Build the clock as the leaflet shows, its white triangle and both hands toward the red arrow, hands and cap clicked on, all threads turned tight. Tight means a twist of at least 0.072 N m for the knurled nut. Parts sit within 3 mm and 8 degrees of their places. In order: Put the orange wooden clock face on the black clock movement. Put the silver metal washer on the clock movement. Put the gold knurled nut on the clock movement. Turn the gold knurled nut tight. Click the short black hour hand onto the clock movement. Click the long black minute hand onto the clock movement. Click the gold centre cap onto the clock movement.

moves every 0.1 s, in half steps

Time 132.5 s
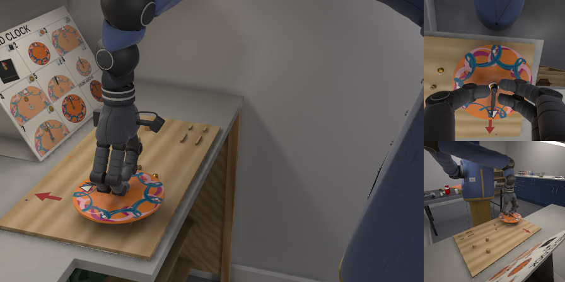C529 R462638454498600494474494404013t500481659i515517660m485517660e533518534

R505500496
R500500497500500500500
hold
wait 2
Rt500505500i500495500m500495500
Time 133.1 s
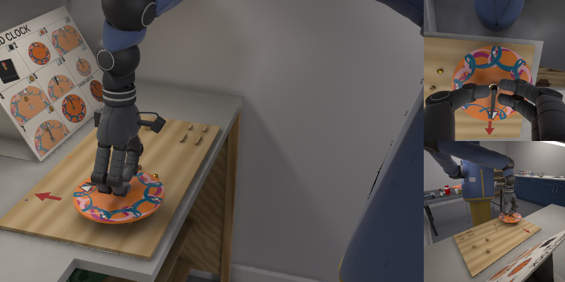C529 R462638454498600494474493404013t500482659i515517660m485517660e533518535

R500498497500498500500
Rt500505500m500495500
Rt500504500i500495500m500495500
R500498500500498500500t500499499i500495500m500499499
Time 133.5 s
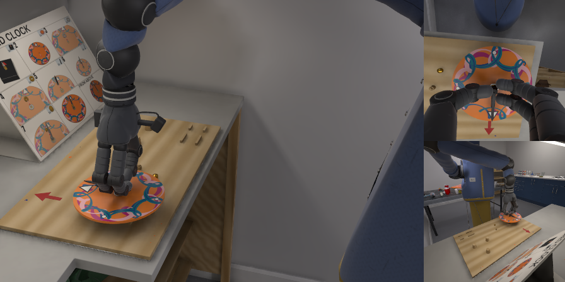C529 R462638454498600494475493403004t500486659i515511660m485513661e533518535

Rt500498499
R500500497t500502498i500499499m500496498
Rt500508496i500497497m500493496
R500500497t500512494i500494496m500490495
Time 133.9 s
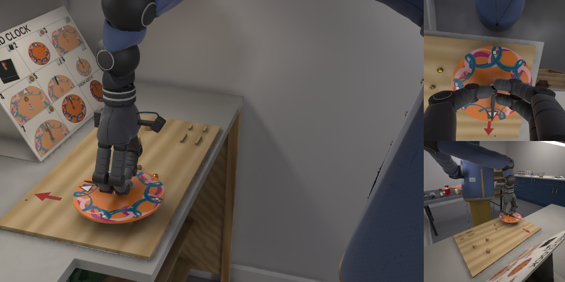C529 R462638454499600493475493403002t500486658i515507658m485513661e533518535

R500500497500498500500t500509496i500497498m500492496
R500502497t500506497i500501500m500492496
Rt500506496i500501500m500491495
Rt500508495m500489495
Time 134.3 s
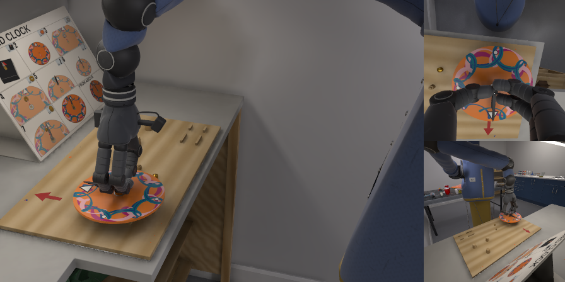C529 R462638454498600493476493403001t500487658i515506657m485514661e533518535

Rt500509495i500498499m500488494
Rt500510494i500497499
Rt500511493i500496498m500486492
R500502497500502500500
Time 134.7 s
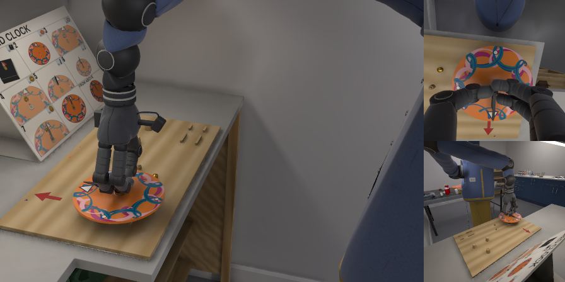C529 R462638454498600493476493403000t500487658i515503656m485514661e533518535

R499502496500506500500t500513493i500497499m500485492e499500498
R499502496500510500500
R501502494500508500500
hold
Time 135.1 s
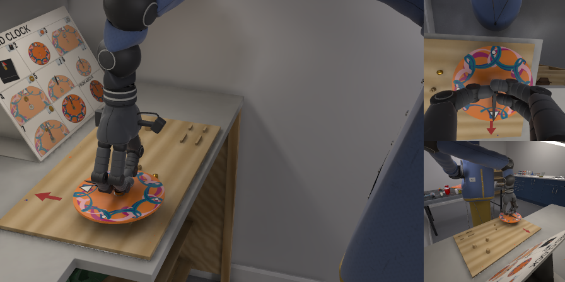C529 R462638454498600493471493405000t500487659i515502656m485514661e534518535

hold
R500506497502500499500
hold
R501508494
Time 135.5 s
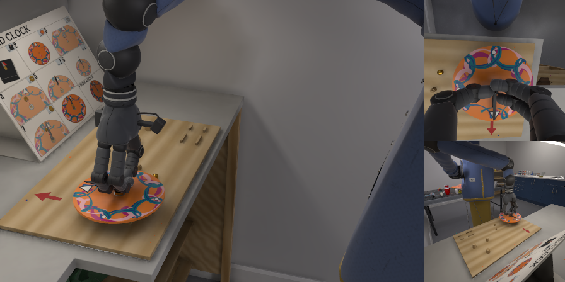C529 R462638454498600494471493405000t500488659i515502656m485515661e534518535

R501510494
R501512494
R501514494
R501512494
hold
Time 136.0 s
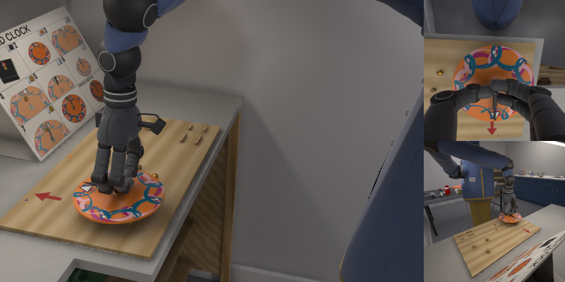C529 R462639454498600494471493405000t500488658i515502656m485515661e533518535

hold
R501504494
R501498494t500509495m500488495
R501496494t500503498i500499500m500496498
Rt500499500i500501500m500501500
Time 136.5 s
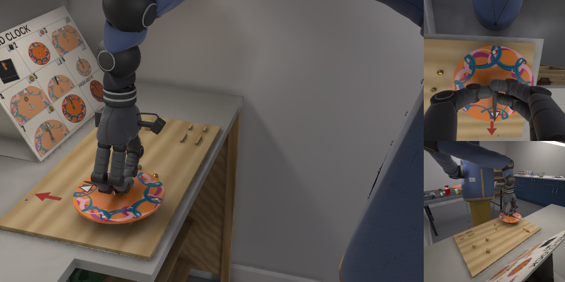C529 R462639454498600494471493405000t500488658i515502656m485514662e533518535

Rt500498500i500502500m500503500
Rt500496500i500504500m500504500
Rt500495500i500505500m500505500
Ri500511502m500502499
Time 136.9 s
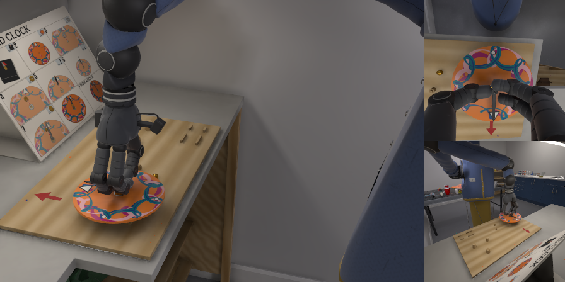C529 R462639454498600494471493405005t500484658i515505656m485518662e533518535

Ri500511503m500500499
Ri500509504m500498499
hold
hold
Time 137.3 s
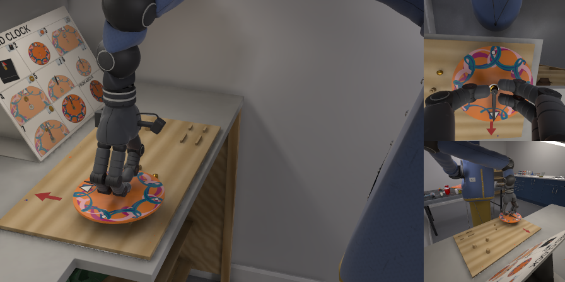C529 R462639454498600494471493405013t500482659i515516660m485517661e533518535

hold
Ri500501500
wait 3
R502482499500502500500t500497500i500504500m500503499
R502468503501506504500
R508464514504516518500t500497500m500503500
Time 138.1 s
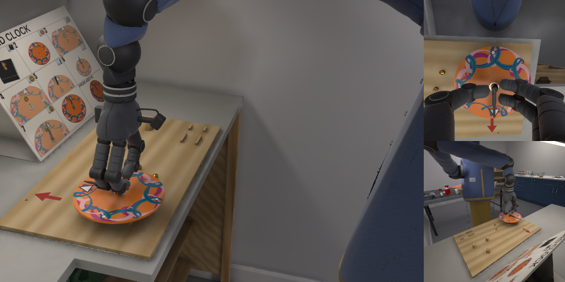C529 R462635454497600494469493405017t500479659i515519660m485519660e535516535

R517470525506528533500
R523476536503538543500
R526486543500544546500e562500563
R526498553493554533500e555508558
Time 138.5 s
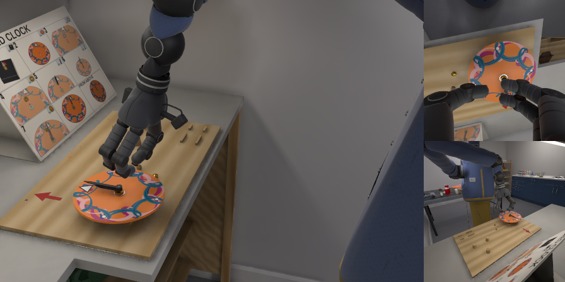C529 R466631462469595501449484415020t500478659i515521660m485520660e546514547

R527504560486560518500
R526512566481562502500
R525518564481560489500
R519522556482556474500e514522522
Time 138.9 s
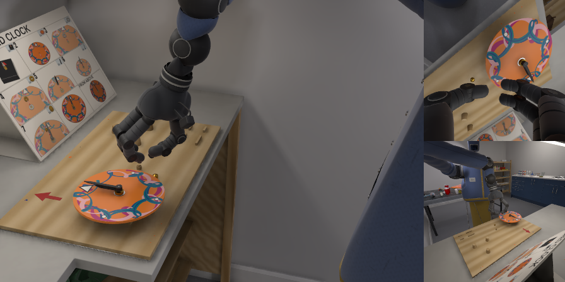C529 R471633476466594504419473447020t500478659i515521660m485520660e555518557

R513522546485546461500
R508522537488538459500e482506486
R508526529491532462500e476486473
R508530524495526471500e477492477
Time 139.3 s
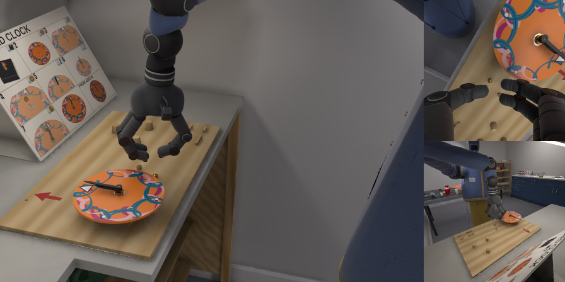C529 R474639484493600501403493477020t500478659i515521660m485520660e553519555

R506532518498520484500e484512492
R506532511
R501522504502504499500
R500508497
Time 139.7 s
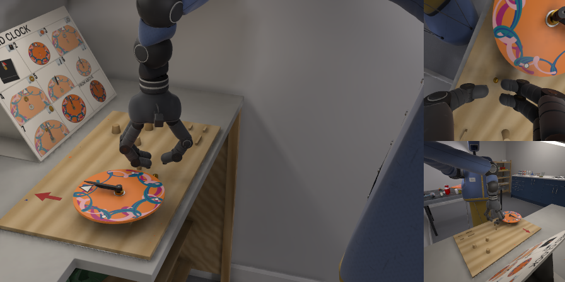C529 R475645488500600500401500486020t500478659i515521660m485520660e551521554

hold
R500498497
hold
hold
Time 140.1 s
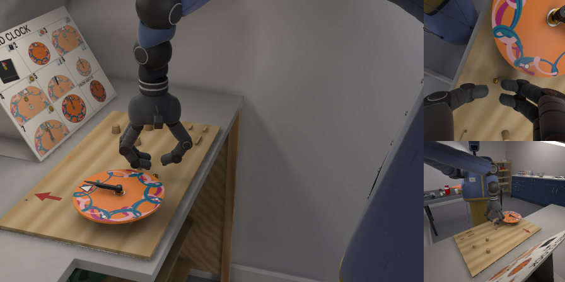C529 R475646487500600500401500486020t500478659i515521660m485520660e550521554

hold
R499510498t500504500i500496500m500496500
R497520500t500504499i500498499m500498499
R496528501t500503500i500497500m500497500
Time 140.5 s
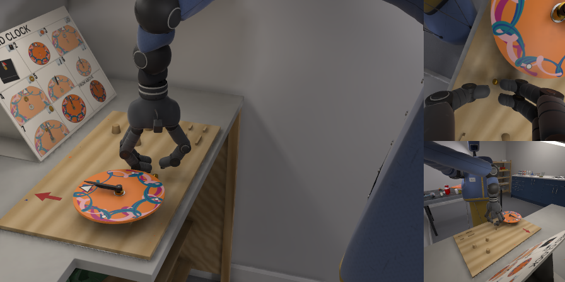C529 R475649488500600500401500486015t500481658i515518659m485518660e550523554

R497526500t500502499i500498499m500498499
R499520498500500500500t500505497i500496498m500496498
R500512497t500500499i500499500m500499500
Rt500502499i500498499m500498499
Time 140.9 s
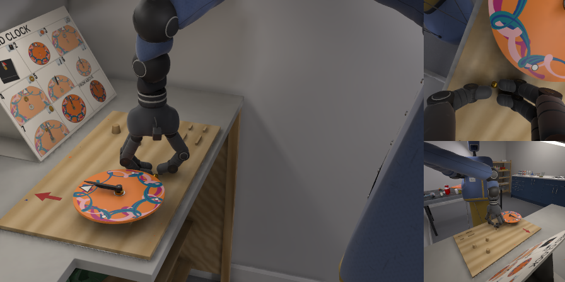C529 R475653488501600500401501486010t500484657i515516659m485515659e549527555

Rt500498502i500501501m500501501
Ri500501501m500501501
hold
Rt500503501i500497501m500497501
Rt500505501i500496501m500496501
R499498496500498500500t500505500i500495500m500495500
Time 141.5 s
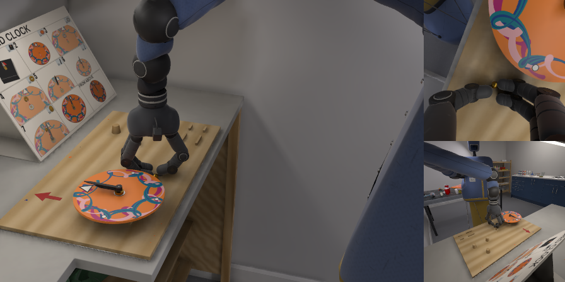C529 R475653488500600500401500486005t500486659i515514660m485513660e549527555

Rt500504500i500495500m500495500
Rt500499500i500499500m500495500
R500498497500498500500t500500499i500499499m500500499
Rt500502498i500498498m500500499
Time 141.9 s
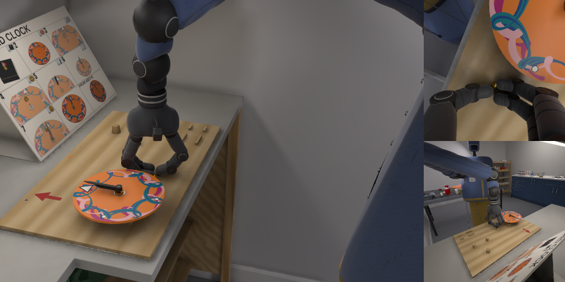C529 R475653488500600500401500484003t500486659i515513660m485510660e549527555

Rt500503498m500500499
Ri500497499
hold
hold
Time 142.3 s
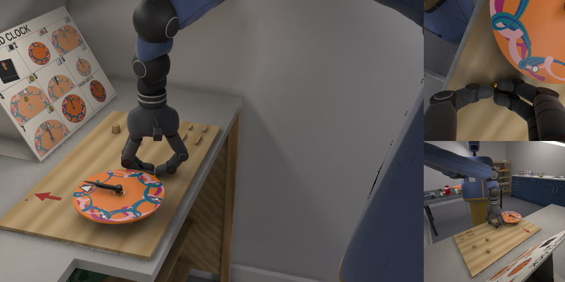C529 R475653488500600500401500484002t500487658i515513660m485509659e549527555

Rt500501499i500498499
Rt500499500i500500499
Rt500498500i500502500m500502500
Rt500497500i500503500m500504500
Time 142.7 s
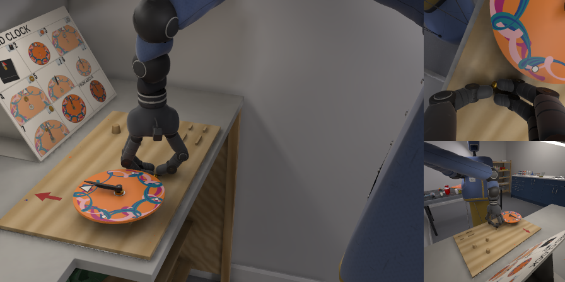C529 R475653488500600500401500484004t500485659i515514660m485510659e549527555

Rt500495500i500505500m500507500
Ri500503500m500506501
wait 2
Rm500501500
Rm500501500
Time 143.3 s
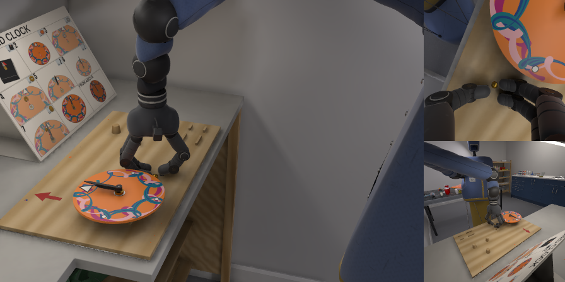C529 R475653488500600500401500484014t500481658i515517660m485517660e549527555

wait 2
Rt500505500i500496500m500496500
R500498497500502500500i500495500m500495500
Rt500505500i500495500m500495500
Rt500504500i500495500m500495500
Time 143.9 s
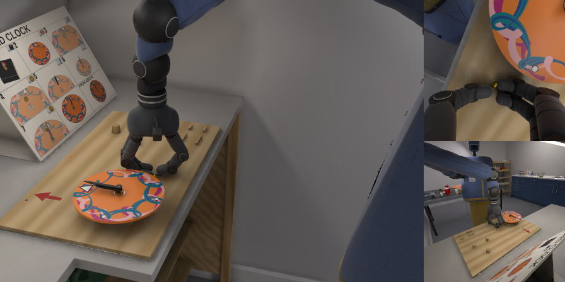C529 R475653487500600500401500485005t500485658i515513660m485513660e549527555

Rt500503500i500495500m500495500
R500498497500498500500t500499500i500500499m500495500
Rt500500498i500498498m500500499
Rt500502498i500497498m500500499
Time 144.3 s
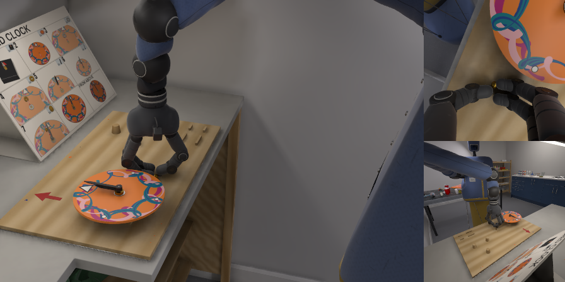C529 R475653487500600500401500484002t500486659i515512660m485508660e549527555

hold
Rt500503499
R500494497
R499482496m500499500
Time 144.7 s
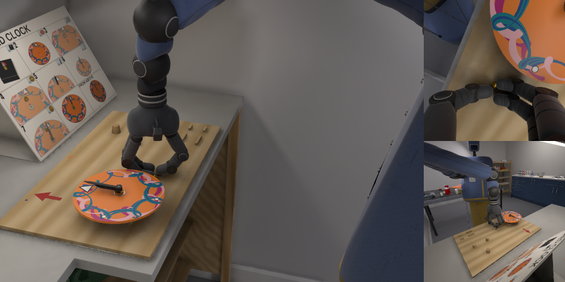C529 R475653487500600500401500484002t500486658i515512661m485509659e549527555

R499466496501500502500i500496498e506480498
R497442490502500509500e517462499
R495426481504500518500e526456505
R493424468507500538500e539458515
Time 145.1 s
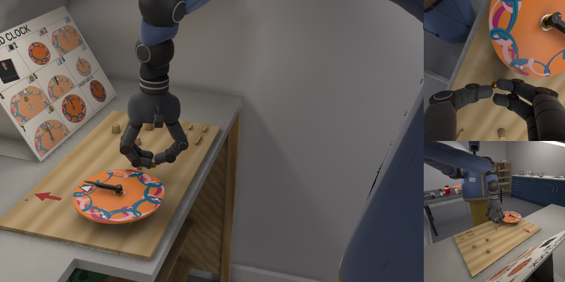C529 R474642486494600501401494484002t500486658i515512661m485508659e552519555

R487436454508500552500
R477448432504502548500
R464460411499502528500e471490472
R456482408496500498500e439494444
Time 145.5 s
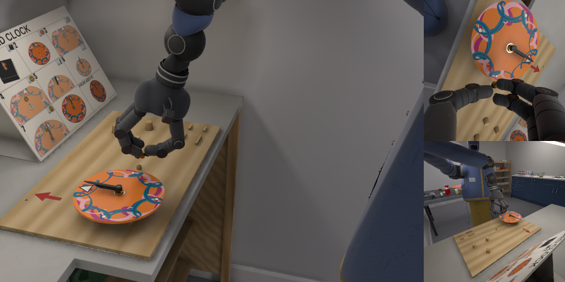C529 R468631473465594504407466484002t500486659i515512661m485508659e553514553

R457498419494500472500e425500429
R469506441494500459500
R478506459495500458500
R485508468497500467500
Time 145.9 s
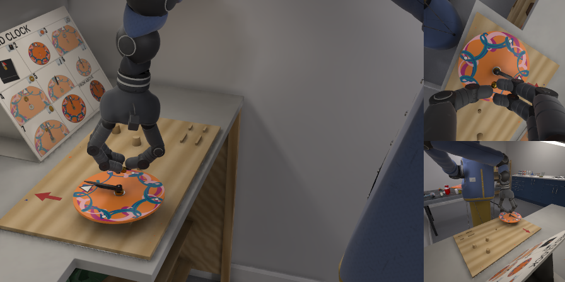C529 R462632460489599500402489485002t500486659i515512661m485508659e538514538

R488510471499500476500
R491512479500500487500
R494512489501500494500
R498508497
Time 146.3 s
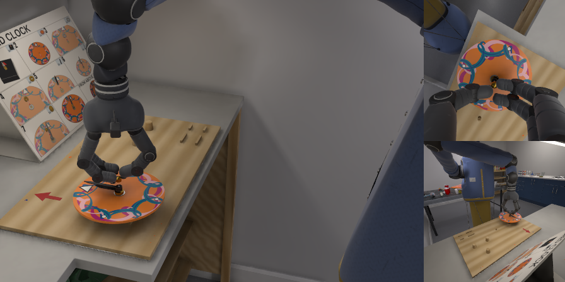C529 R460635456500600500401500486002t500486659i515512661m485508659e531516531

hold
hold
hold
hold
R500500497
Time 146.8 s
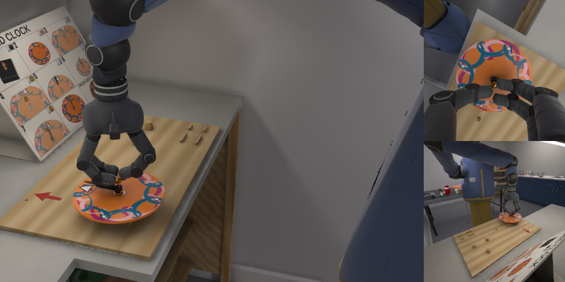C529 R460635456500600500401500485002t500486659i515512661m485508659e531517531

R503504498
R503506498
R502508499
R500508497
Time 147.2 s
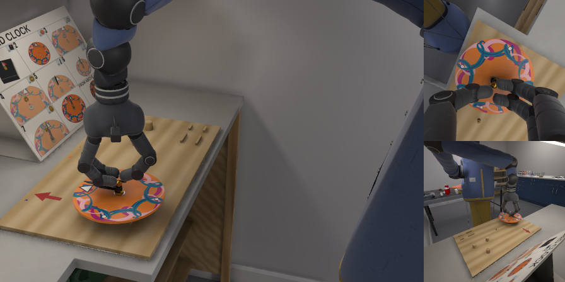C529 R460637456500600500401500485002t500486659i515512661m485508659e531518531

R500506497
R500498497
hold
hold
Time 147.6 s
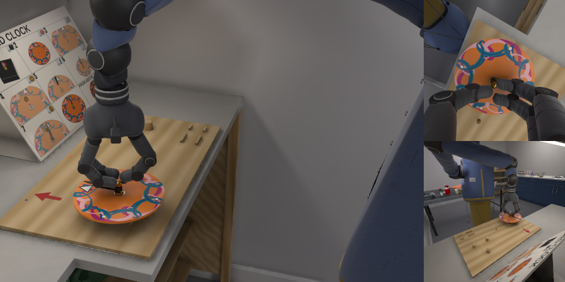C529 R460637456500600500401500485002t500486659i515512660m485508659e531518531

hold
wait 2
R500500497
R500504497t500506497i500494497m500498498
R500506497t500509495i500491495m500495497
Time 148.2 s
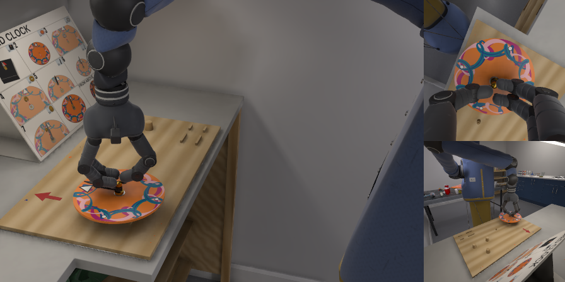C529 R460637456500600500401500485001t500486658i515513660m485507658e530518531

R500508497t500510495i500490495m500494497
R500510497i500489495
R500512497m500498499
hold
hold
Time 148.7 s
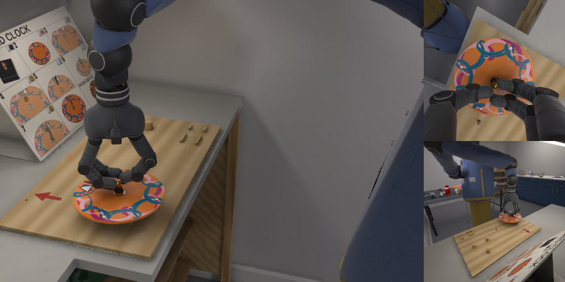C529 R460638456500600499401500485000t500487658i515513660m485502656e530519531

R500504497
R500498497t500507497i500491497
R500496497t500502499i500497499
Rt500499500i500501500m500501500
Rt500497499i500502499m500502500
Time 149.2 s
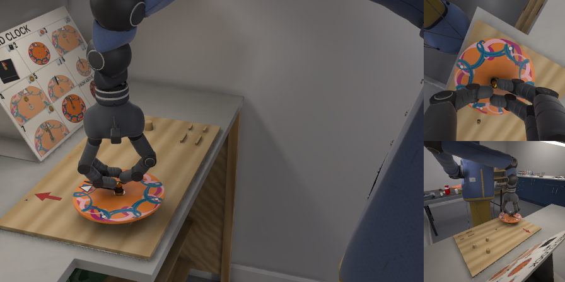C529 R460637456500600500401500485000t500487659i515513661m485503656e531519531

Rt500496499i500504499m500504500
Rt500495500i500506500m500508501
Ri500503500m500511502
Rm500510503
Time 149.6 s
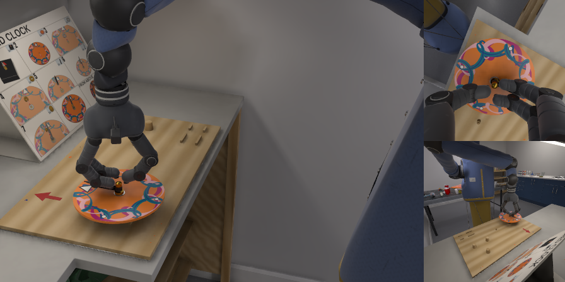C529 R460637456500600500401500485010t500482658i515518660m485510657e530519531

hold
Rm500504502
hold
hold
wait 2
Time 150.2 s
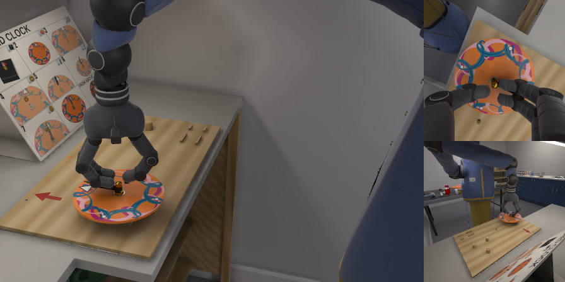C529 R460637456500600500401500485014t500481658i515518660m485517660e530519531

R500482497t500497500i500503500m500504500e505470491
R502460499501498502500e515440483
R510432503501490504500e531426494
R522418508502478509500t500497500i500503500m500504500e547432514
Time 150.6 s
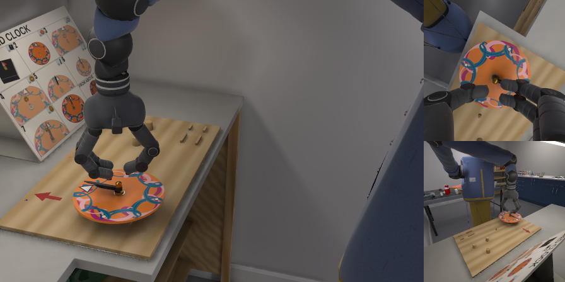C529 R461630457499600500402499483020t500478658i515520660m485520660e534508529

R538422519502460516500t500489501i500511500m500511500e564436534
R549440527506446521500t500485502i500515502m500514502
R555448531510440523500
R553452529513442523500i500507501
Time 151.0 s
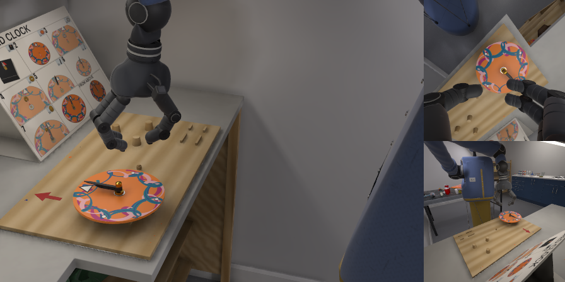C529 R469616462484599502415488449045t500465660i515533662m485533661e549495537

R551454526514444522500m500503500
R550456525516444521500e580460541
R544460521516452518500e574464533
R536468517514462515500e559478527
